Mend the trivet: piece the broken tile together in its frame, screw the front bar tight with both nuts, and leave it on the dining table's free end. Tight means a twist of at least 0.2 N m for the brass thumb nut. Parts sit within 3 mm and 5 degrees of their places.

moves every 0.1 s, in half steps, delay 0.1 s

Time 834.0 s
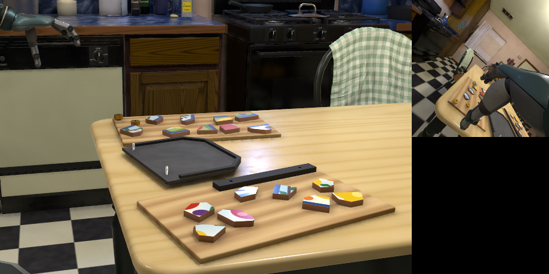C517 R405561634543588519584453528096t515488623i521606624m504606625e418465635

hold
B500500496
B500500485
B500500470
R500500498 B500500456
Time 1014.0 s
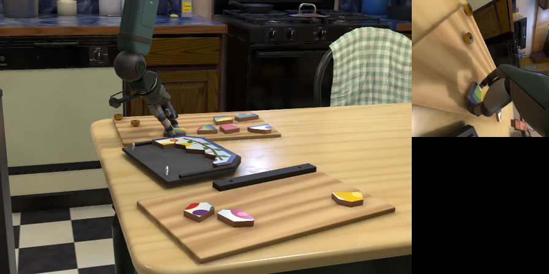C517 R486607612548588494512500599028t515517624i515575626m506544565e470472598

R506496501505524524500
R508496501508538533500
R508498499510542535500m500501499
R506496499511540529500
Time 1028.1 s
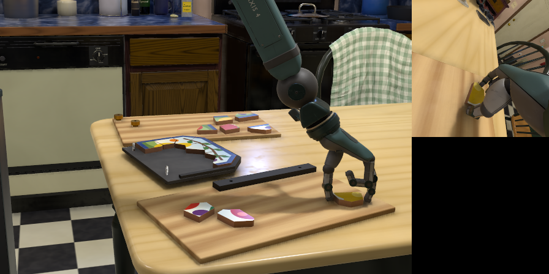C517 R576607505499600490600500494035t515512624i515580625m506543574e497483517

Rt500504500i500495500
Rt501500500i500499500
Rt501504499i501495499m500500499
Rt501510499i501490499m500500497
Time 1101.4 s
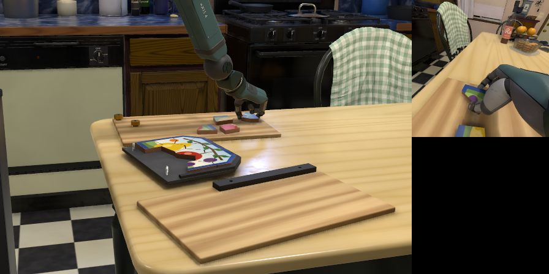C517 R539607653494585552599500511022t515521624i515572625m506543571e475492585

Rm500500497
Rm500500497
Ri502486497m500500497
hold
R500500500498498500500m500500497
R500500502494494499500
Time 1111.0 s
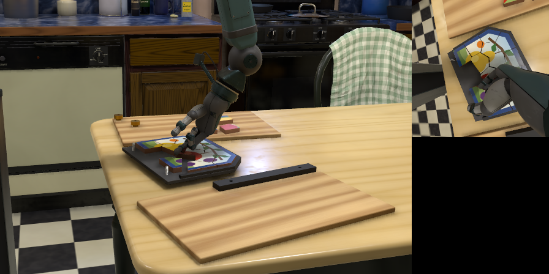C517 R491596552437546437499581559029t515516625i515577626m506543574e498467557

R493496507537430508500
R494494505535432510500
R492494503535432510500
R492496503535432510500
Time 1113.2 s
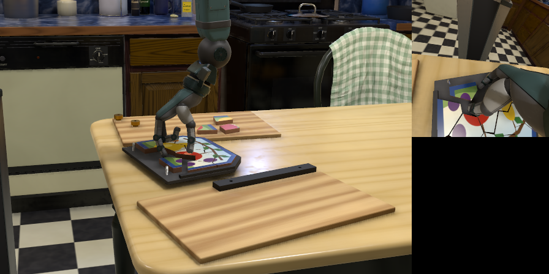C517 R490603553515591461405524521029t515516625i515577626m506543574e495463565

R500504498
hold
hold
hold
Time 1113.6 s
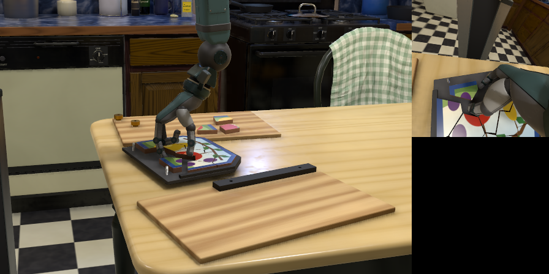C517 R490604553515591462405524521029t515516625i515577626m506543574e495463564

R502498498
R503498494500502500500
R506500485500506500500
R512500479500510500500
R513500474500510500500
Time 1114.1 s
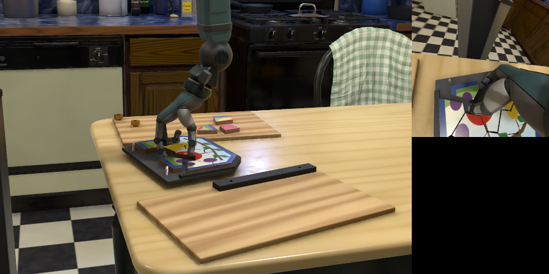C517 R491603551514591461406524524029t515516625i515578626m506543574e496463561

R511500475500510500500
R510500481500508498500
R507500489500506498500
R504500496
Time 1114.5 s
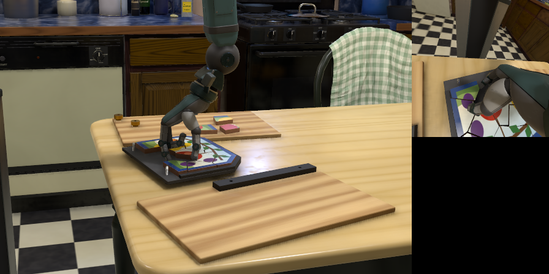C517 R494603546512591461408525530029t515516625i515578626m506543574e498463556

hold
hold
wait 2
R500492500i501498500
R500482500i501498499
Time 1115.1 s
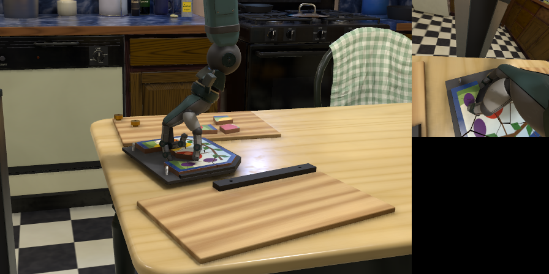C517 R494603546511591460408525531030t515516625i515578626m506543574e498463556

R500464504498504498500
R501450508495510493500t500494500i501504500
R504454520490520483500i500506500
R510468533487532475500t500495500
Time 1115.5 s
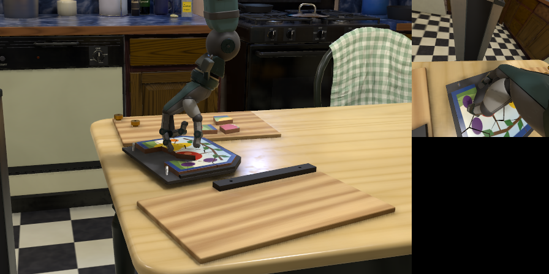C517 R494594548514589456413532537035t515512625i516581625m506543574e497453558

R516484549487540471500i499503500
R521496558488542469500
R523502562492544469500
R525502562496546468500
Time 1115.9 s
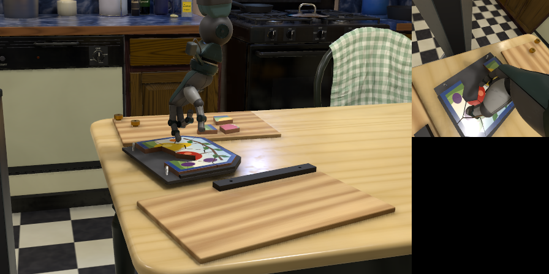C517 R498592560517581444437553557038t515510625i515584625m506543574e493449567

R527500561501550470500
R527500561503552472500
R527500559507552473500
R527500559509554475500
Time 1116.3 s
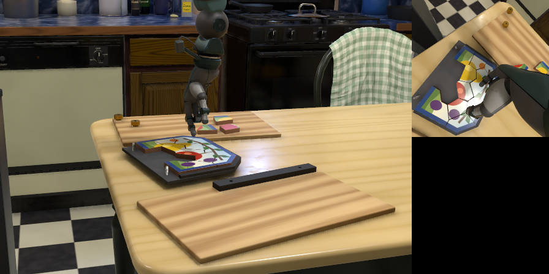C517 R504592573512579439475561575038t515510625i515584625m506543574e490448574

R527498559513556476500
R527498559516556478500
R527498561518556480500
R527498561522556481500
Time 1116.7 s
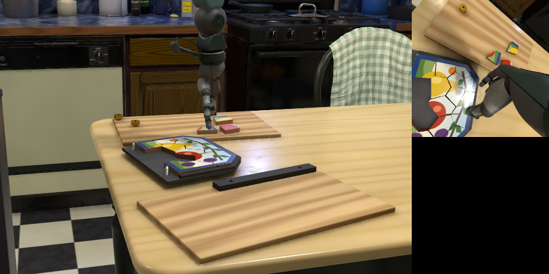C517 R509592586500584446517553583038t515510625i515584625m506543574e487447577

R525498560524558483500
R523498558526558485500
R525498558531556486500
R525498558533556488500
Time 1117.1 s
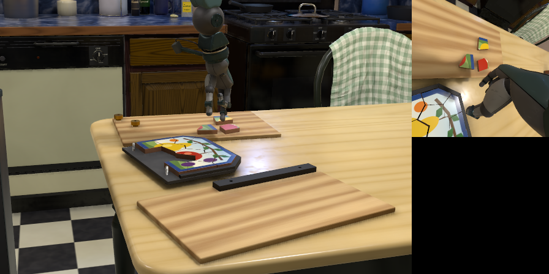C517 R514592599491593466556533576038t515510625i515584625m506543574e486448580

R525498558535556492500
R522500556538554494500
R522502554540552496500
R520508552542550497500
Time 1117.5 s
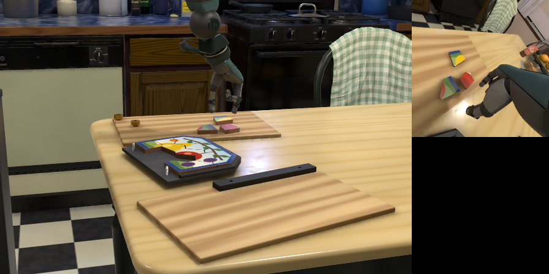C517 R519592613487599497584513553038t515510625i515584625m506543574e485451582

R519522546544550497500
R514534535544546499500
R508532521534534500500
R505524509522522502500
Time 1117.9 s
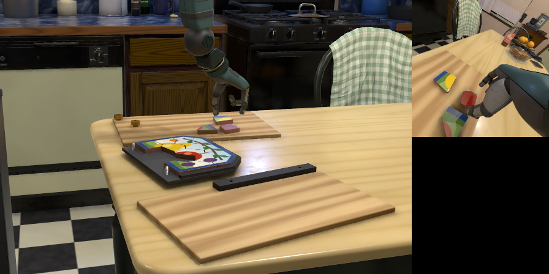C517 R523597622492595529597501525038t515510625i515584625m506543574e484462584

R502514502512512501500
hold
hold
R500500500
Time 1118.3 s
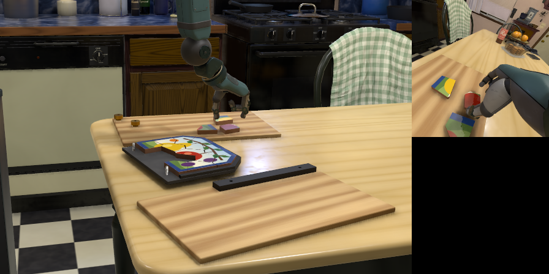C517 R523599622493594535598500520038t515510625i515584625m506543574e484465584

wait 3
R500502500
R500506500
R500518500498498500500
R500526500
R500530500
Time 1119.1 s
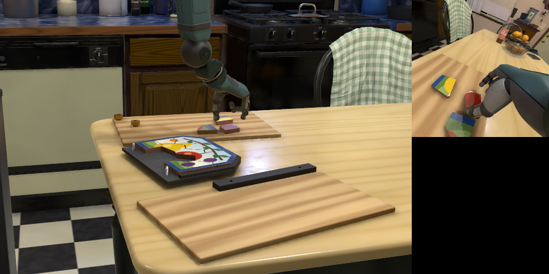C517 R523602623493594534598500521038t515510625i515584625m506543574e484468584

R500530498t500501500i500499500
R500522498t500505500i500495500m500500499
R500510498t501510499i501490500m500500497
R500502500t501513499i501487499
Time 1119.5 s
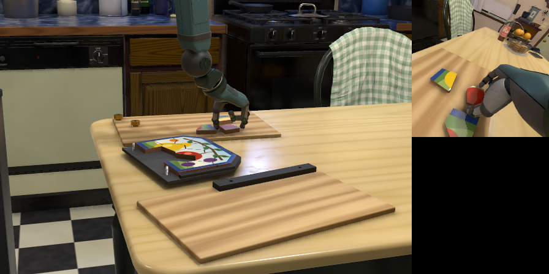C517 R523607622492594534598500521034t515513625i515580625m506544574e484473583

Rt500497500i500503500m500500501
Rt499500500i500498500
Rt500506499i501492499m500500499
Rt501512498i501486498m500500497
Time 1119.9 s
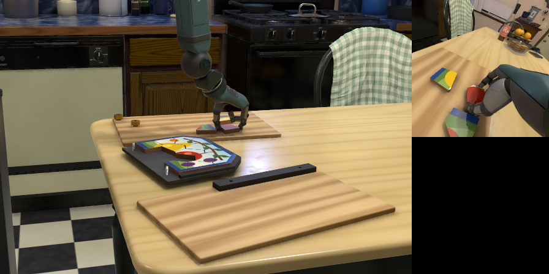C517 R523607622493594534598500521029t515516624i515577625m506543573e484473583

Rt501513498i501488498m500500497
Rt501514498i501487498m500500497
Rm500500497
Rm500500497
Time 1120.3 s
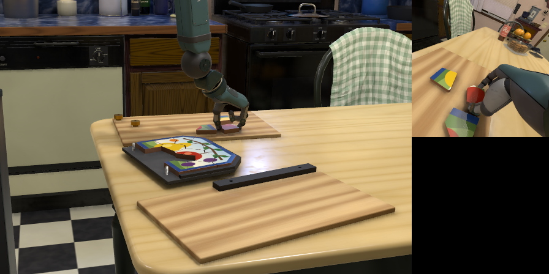C517 R523607622493594534598500521026t515518624i515575625m506544569e484473583

Rm500500497
hold
R500500500498498498500m500500497
R500500500494492497500
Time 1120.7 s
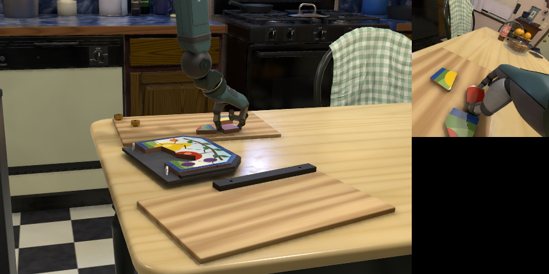C517 R523607622493594533598500522026t515518624i515575625m506544565e484473583

R500500502483480494500
R501498506471464491500t500513498m500501498
R499498508464450486500
R497500508464444480500
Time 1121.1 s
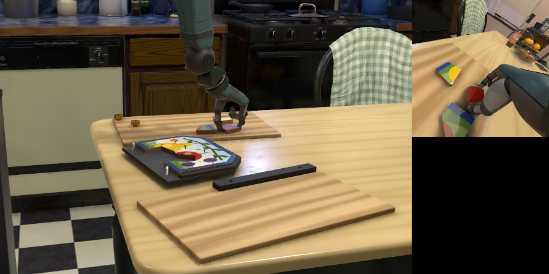C517 R523607623494599513589499545026t516518624i515575625m506544563e483471584

R495500507465440476500
R493500507467438472500
R493502505470440469500
R492502503472442465500
